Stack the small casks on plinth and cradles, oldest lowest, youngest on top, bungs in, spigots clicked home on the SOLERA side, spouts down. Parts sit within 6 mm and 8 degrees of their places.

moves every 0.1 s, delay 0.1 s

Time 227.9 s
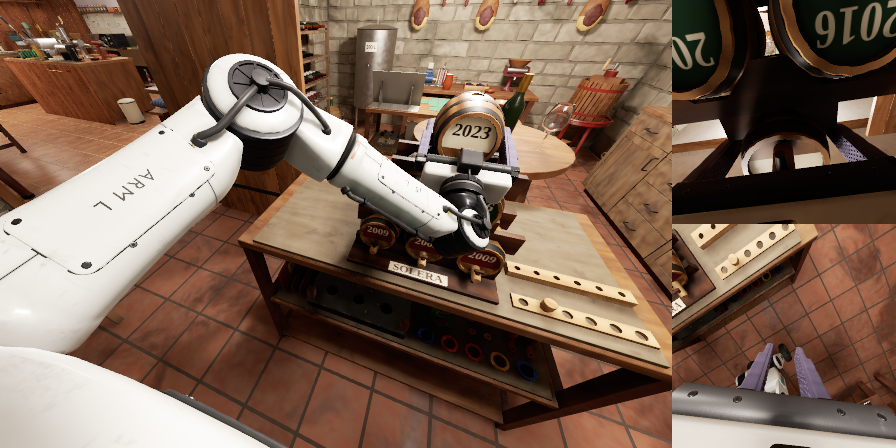C543 R614578252500600500550500414038e631536184 L567545367534476591406500535128e479522307 E520542

R502505506501499500500 L499497496
R505513518502498499500 L497492490
R509522531506494497500 L493484482
R512529542512489494500 L489475473
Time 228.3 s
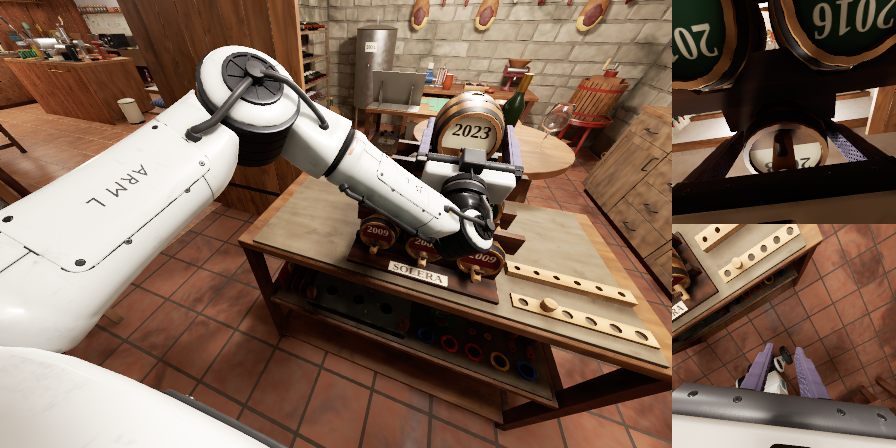C543 R615582258501600502553501415038e631535185 L566542363534476591406500535128e479521307 E520542

R514532548516485492500 L484468464
R514533550518483490500 L479465458499500500500
R514532551518483489500 L467478464494500498500e475473498
R514532551518483488500 L451500478486501494500e459484508
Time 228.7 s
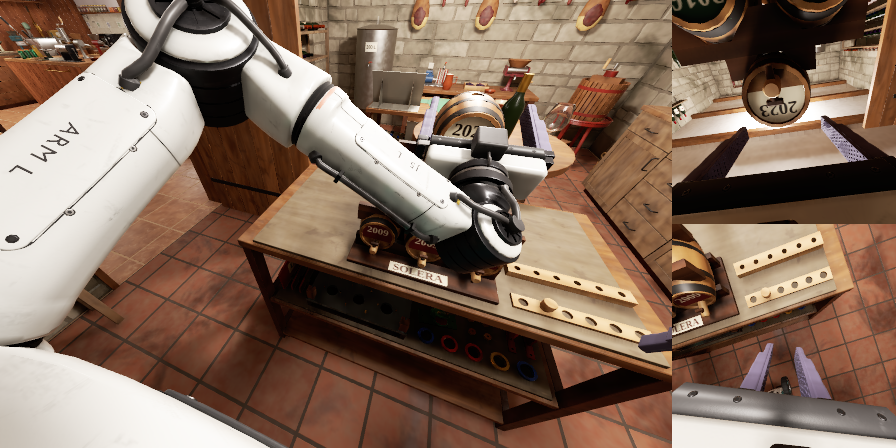C543 R620595276509597522568510428038e632536188 L560531350534477591406500535128e473510306 E520542

R514531551518484486500 L441517489477501489500e445497516
R515531551517485485500 L439524493470500486500
R515530550516485484500e502501523 L440526492466498485500
R514530549516486484500e502506528 L440526491465496485500
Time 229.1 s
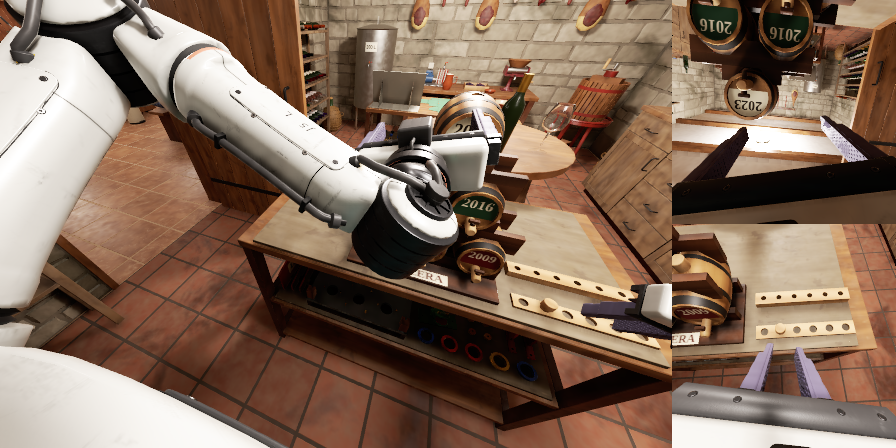C543 R628611300520584551587509451038e633538194 L533536342535507594410529531128e450507311 E520542

R511527544513489487500e501511529 L440526490465493485500
R508524535508493492500 L439526489465490486500
R505515523504497496500 L439526488465487487500e437516487
R502506510502499498500 L439526487465485488500
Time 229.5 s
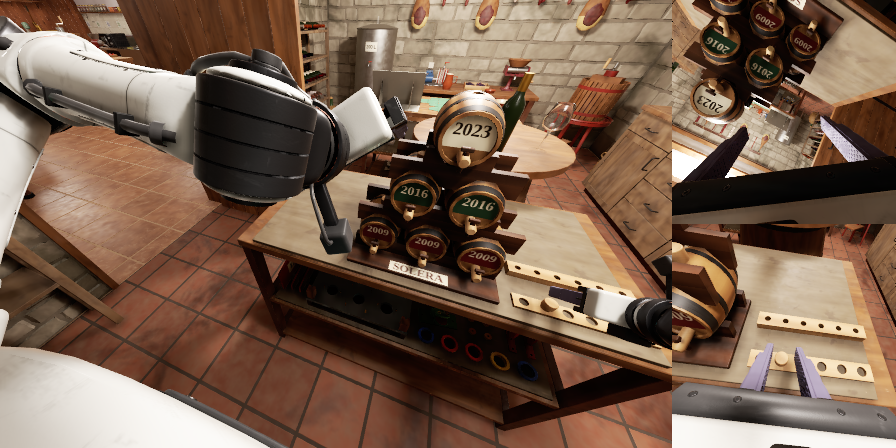C543 R632622317524572565594500465038e633540206 L507547337531546583418557498128e421515311 E520542

R501500503 L440526486465483490500
L440527485466481492500
L440527485467478494500
R500500500 L439527484468477496500
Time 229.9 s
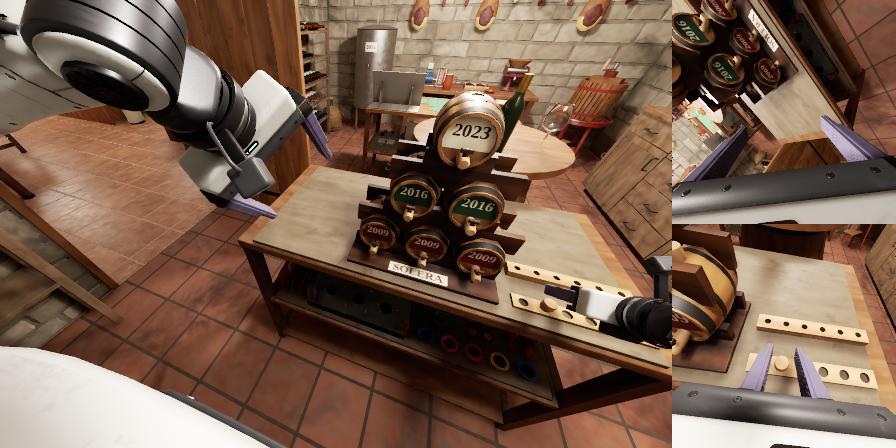C543 R632623319525571566594500465038e633541209 L484557332523575562431557456128e397523302 E520542

L439526484469475498500
L439526484470474500500
L439525484472475503500
L438524484475476505500
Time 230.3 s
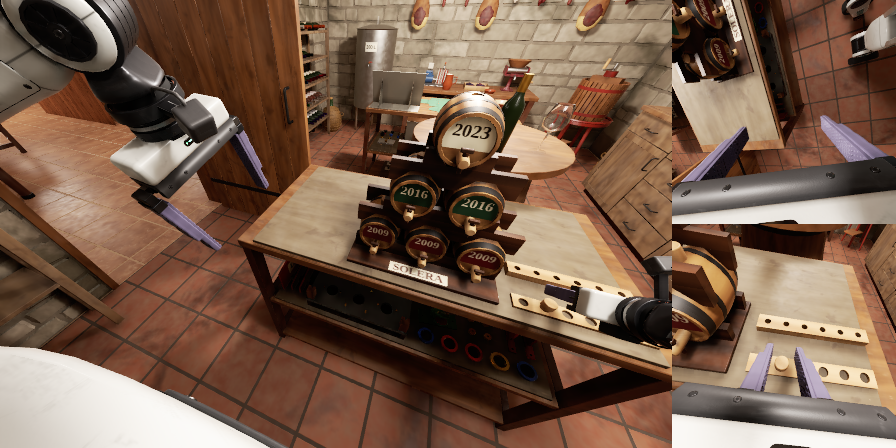C543 R632623319525571566594500465038e633541209 L454569324509597523462525411128e383531291 E520542

L443522486481481505500
L452518489489489503500
L467512493495495502500
L485505497
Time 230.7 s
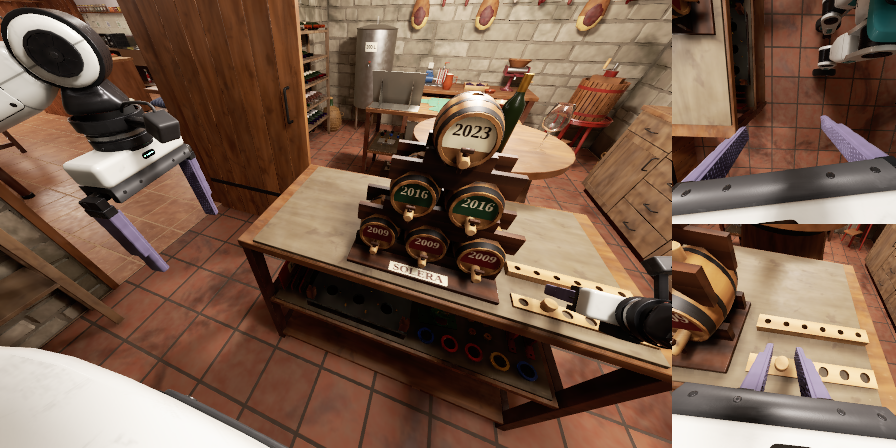C543 R632623319525571566594500465038e633541209 L434577319501600502482502402128e374538279 E520542

hold
hold
hold
hold
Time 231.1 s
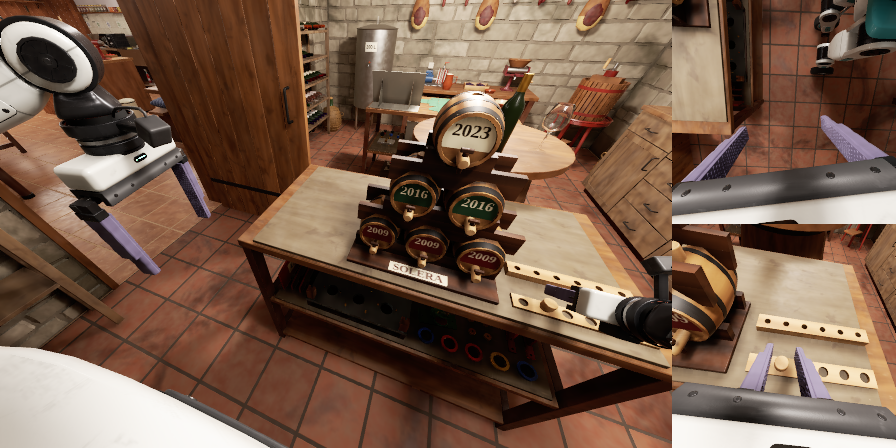C543 R632623319525571566594500465038e633541209 L430578318500600500483500401128e373539277 E520542

L500501500
L501501501
L501501501
hold
hold
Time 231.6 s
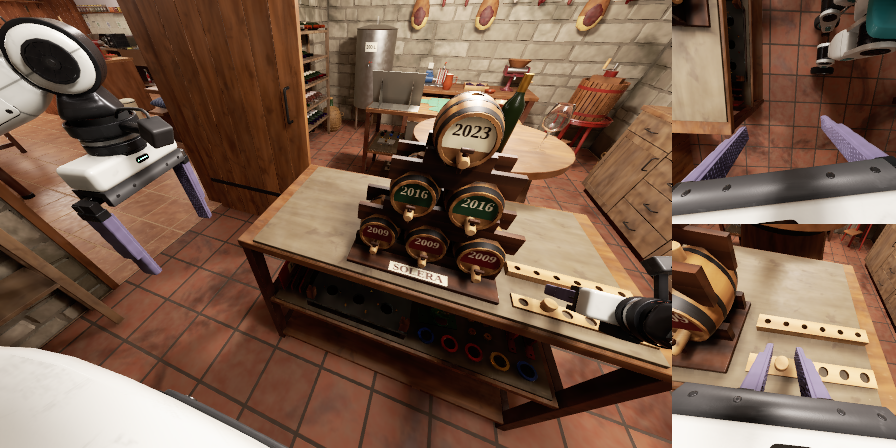C543 R632623319525571566594500465038e633541209 L430579318500600500483500401128e373539277 E520542

hold
R500508500
R500516500
R500519500
R500518500
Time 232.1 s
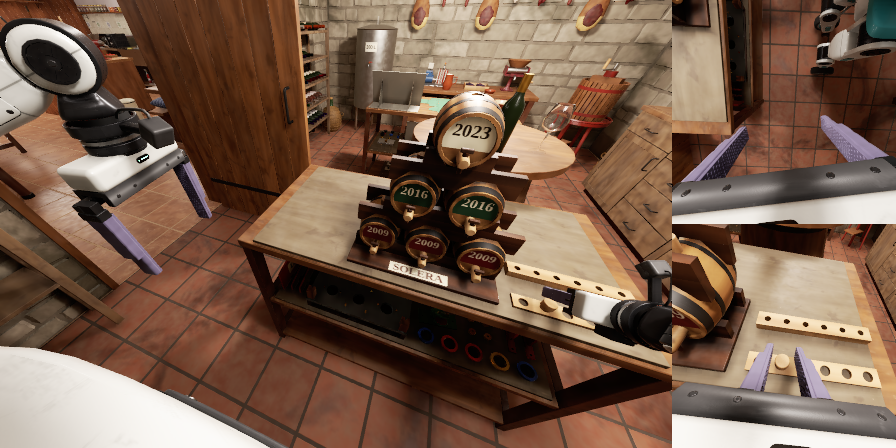C543 R632626319525571566594500465038e633543210 L430579318500600500483500401128e373539277 E520542

R500515500
R500511500
R500506500
hold
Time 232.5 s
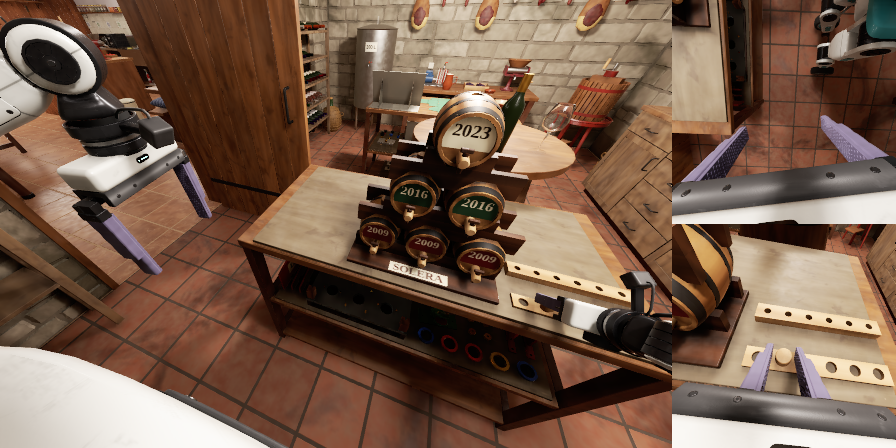C543 R632633319525571566594500465038e633546212 L430579318500600500483500401128e373539277 E520542

hold
R500500500500500500462
hold
hold
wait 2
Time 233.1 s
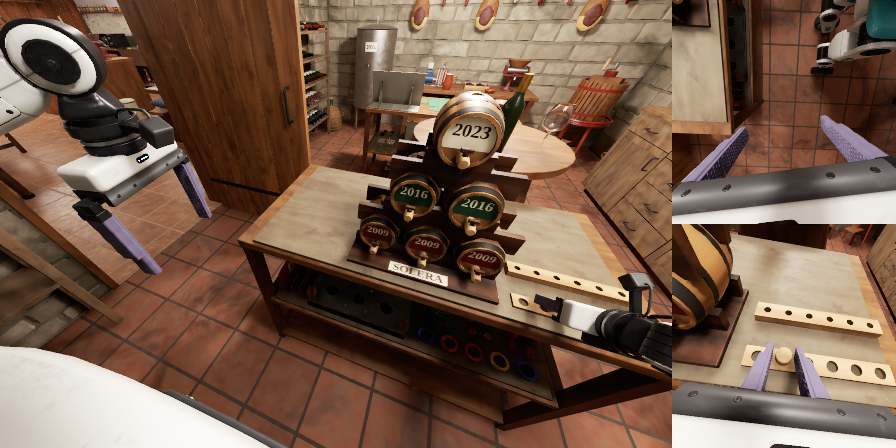C543 R632633319525571566594500465037e633546212 L430579318500600500483500401128e373539277 E520542

hold
R500498500
R500492500
R500483500
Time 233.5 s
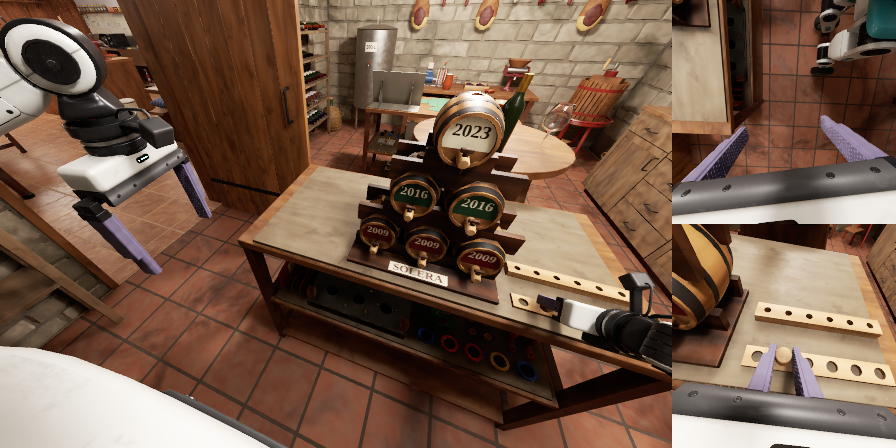C543 R632633319525571566594500465027e633546212 L430579318500600500483500401128e373539277 E520542

R498471502
R494461504
R489452508e500481498 Le500500499
R484446512e499479503
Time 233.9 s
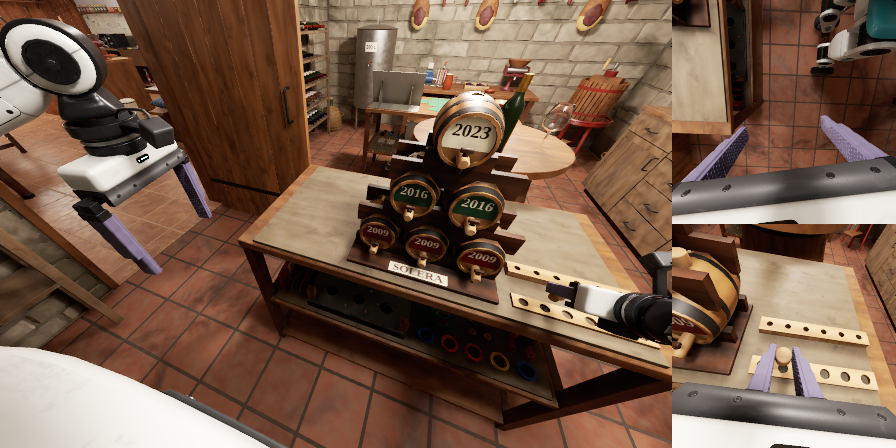C543 R631618320525571566594500465027e633542209 L430579318500600500483500401128e373539277 E520542

R482443514e498478506
R482443514
R481443515
R482443515
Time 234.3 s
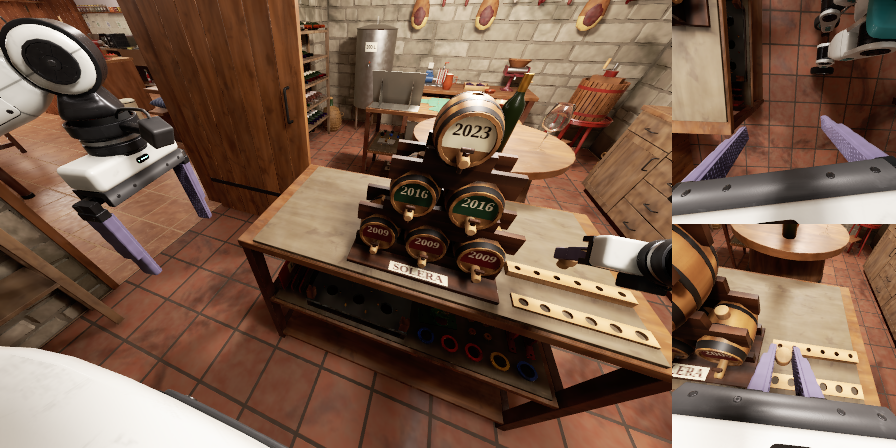C543 R624596325525571566594500465027e632533211 L430579318500600500483500401128e373538277 E520542

R482443514
R482443514e491474516
R482443514e489472517
R482442514e487473518
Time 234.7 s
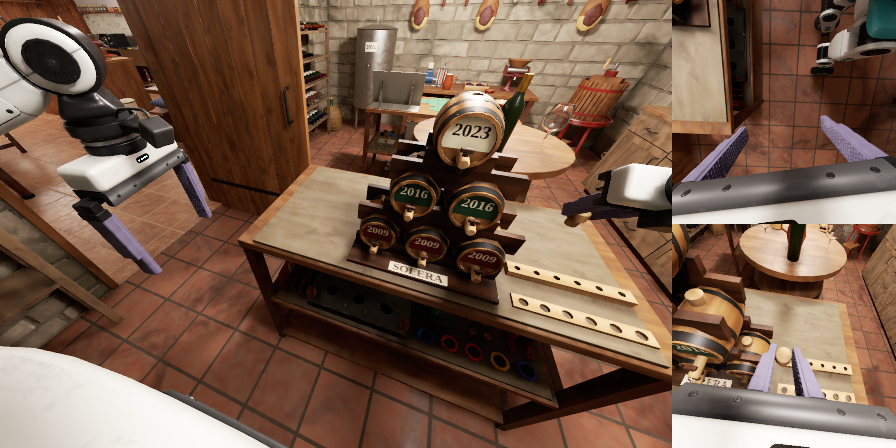C543 R615568332524571566594500465027e629523218 L430579318500600500483500401128e373539277 E520542

R482443514e485473518
R482443515
R482443515
R480445516
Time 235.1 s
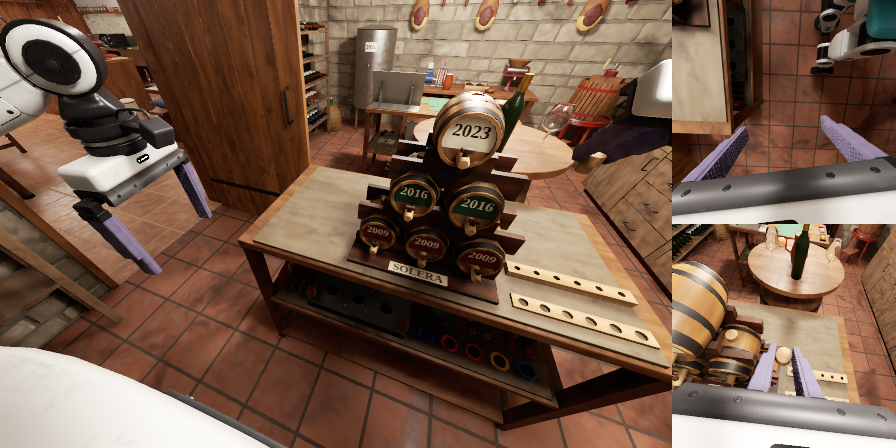C543 R607543338524571566594500465027e623511226 L430579318500600500483500401128e373539277 E520542

R474451520e472473525
R467458526e465474530
R460469531e461480534
R455480535e458486536
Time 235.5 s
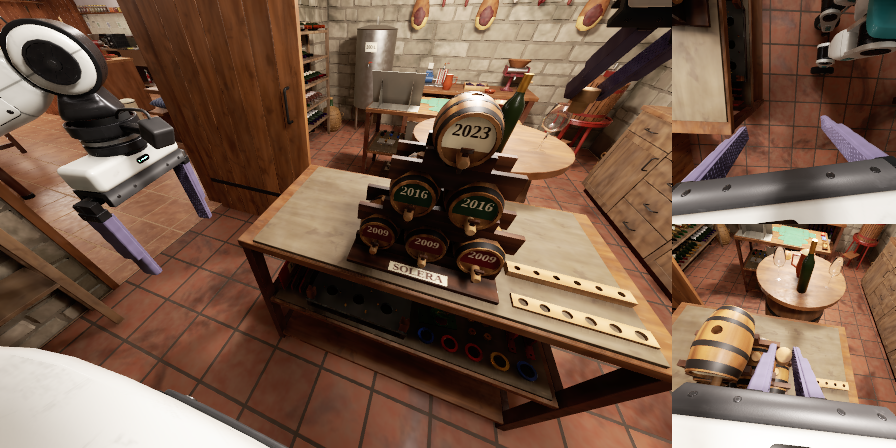C543 R596524346524571566594500465027e610500237 L430579318500600501483501401128e373539277 E520542

R453488537e455491537
R453492536e453496535
R459494531502500499500e456499528
R469496524
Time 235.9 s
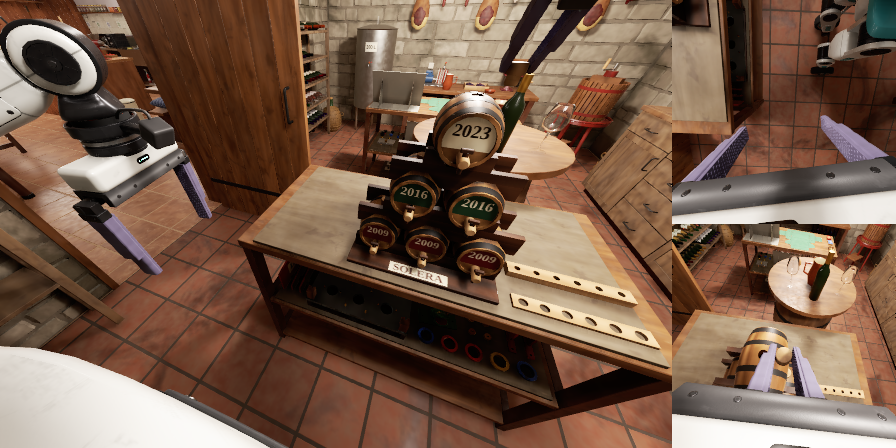C543 R573518363525571566594500465027e590496254 L430579318500600500483500401128e373538277 E520542

R484498513
R496499504
hold
R501500500
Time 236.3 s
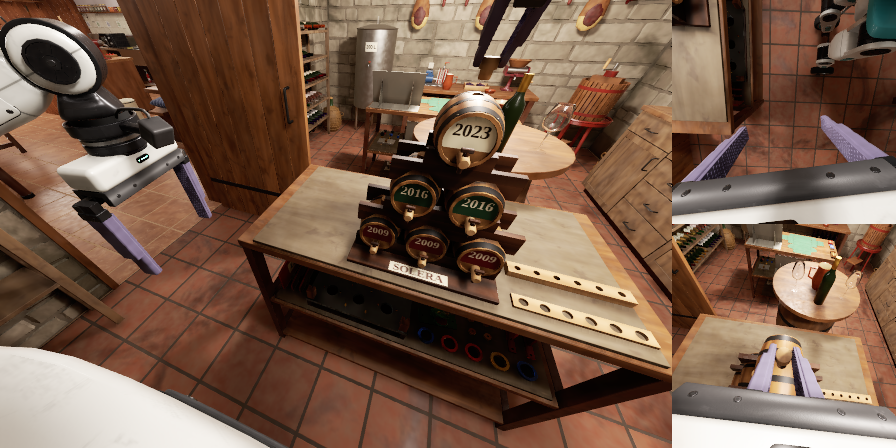C543 R567517368525570567594499465027e580496259 L430579318500600500483500401128e373538277 E520542

hold
hold
hold
R501499501
hold
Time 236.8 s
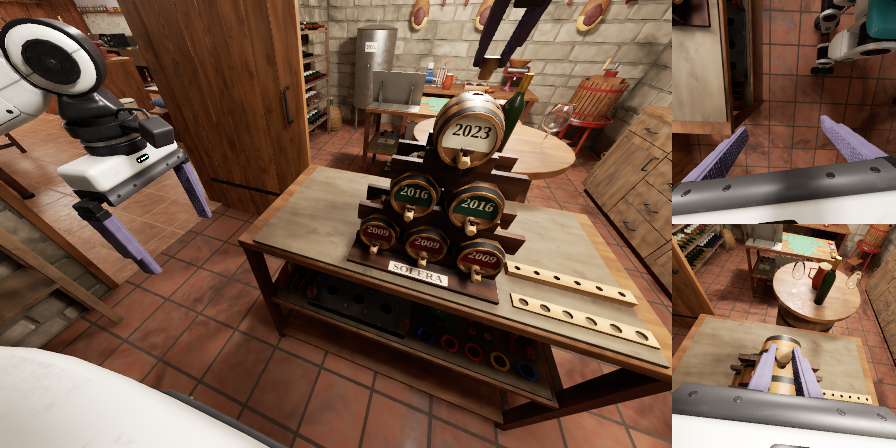C543 R567517368525570567594500465027e580496259 L430579318500600500483500401128e373538277 E520542

hold
hold
R500507500499500500500
R500513500
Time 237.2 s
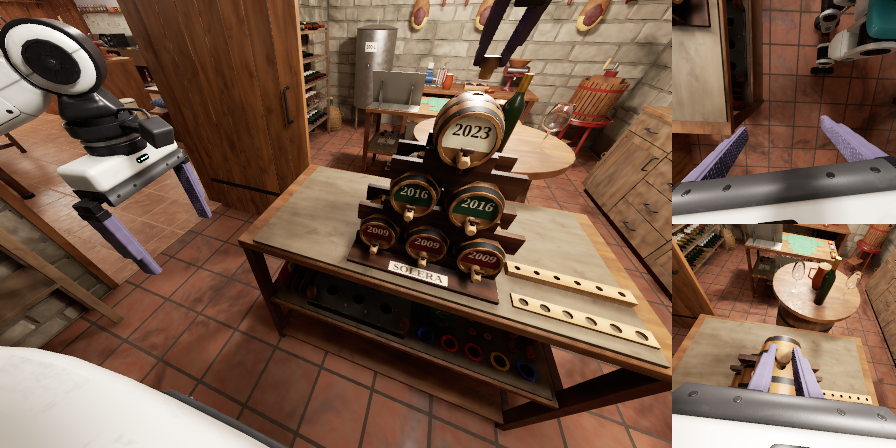C543 R567517368525570567594500465027e579496259 L430579318500600500483500401128e373538277 E520542

R501515500
R501513500499500501500
R500512500
R499512500
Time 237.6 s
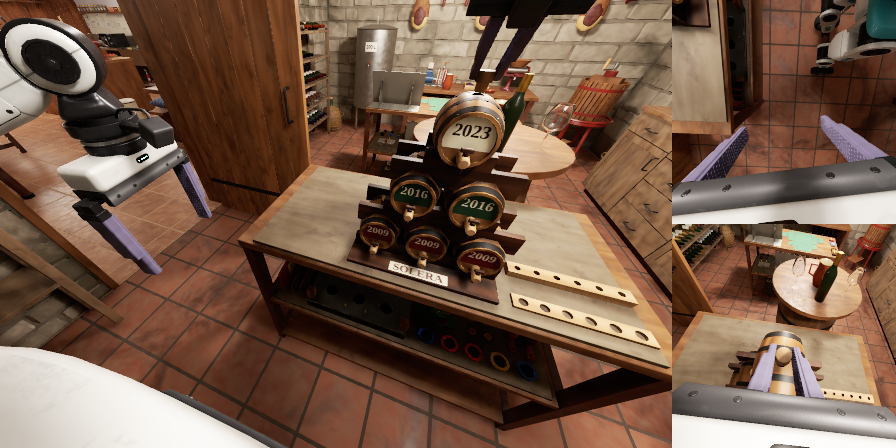C543 R568522368525571566594500465027e582498260 L430579318500600500483500401128e373538277 E520542

R500511500
R500508500
R500505500
hold
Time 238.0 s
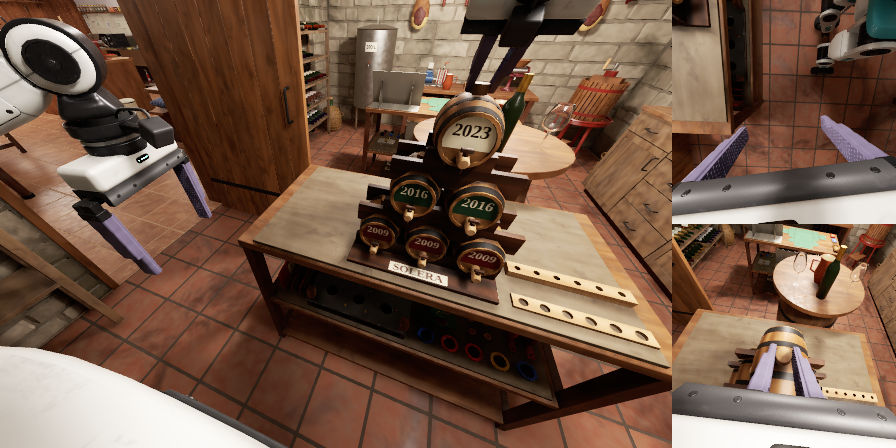C543 R568527368525571566594500465027e584499260 L430579318500600500483500401128e373538277 E520542

hold
R500502500500500500540
R500502500500500500540
R500502500499500500540
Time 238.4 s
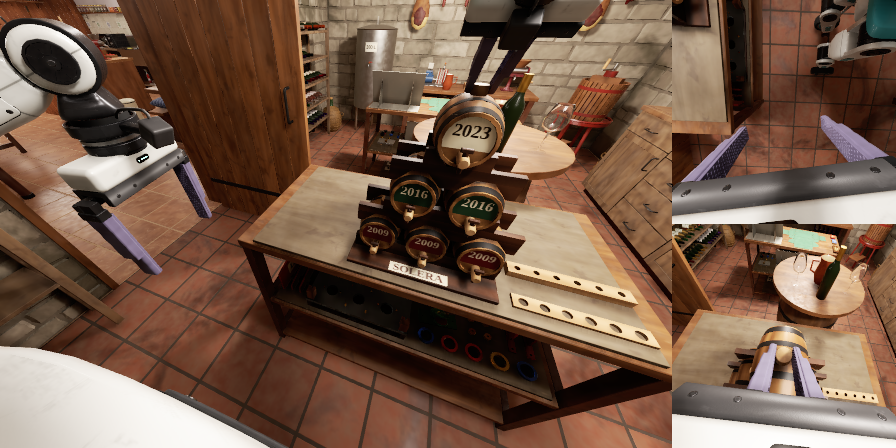C543 R568527368525571566594500465027e584499260 L430579318500600500483500401128e373539277 E520542

R500501500499500500540
R500499500500500500525
hold
hold
